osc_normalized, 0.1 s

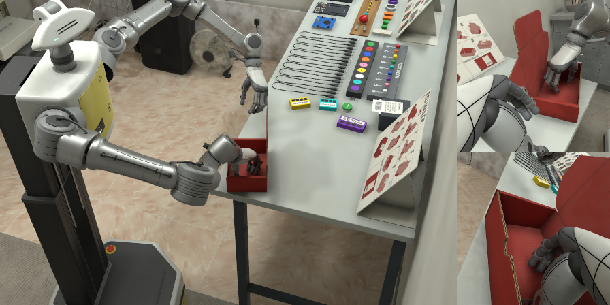R 547 140 839, 0 0 -100, 59 81 0, 49, tips 13 18 134, 25 84 135, 7 83 135, -11 84 132. L 536 383 960, -33 -27 -91, -67 74 2, 49, tips 13 -18 135, 25 -84 135, 6 -84 135, -12 -84 132. Base. Camera 741 -1289 2240, -13 73 -67, 99 13 -4

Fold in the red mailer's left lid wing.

[0.000, 0.000, 0.000, 0.000, 0.000, 0.000, 0.06, 0.000, 0.000, 0.000, 0.000, 0.000, 0.000, -0.001, 0.007, 0.000, 0.000, 0.000, 0.000, 0.030, 0.034, 0.010, -0.053, 0.041, 0.075, 0.04, 0.000, 0.000, 0.000, 0.000, 0.000, 0.000, 0.000, 0.000, 0.000, 0.000, 0.000, 0.000, 0.000, 0.000, 0.000]
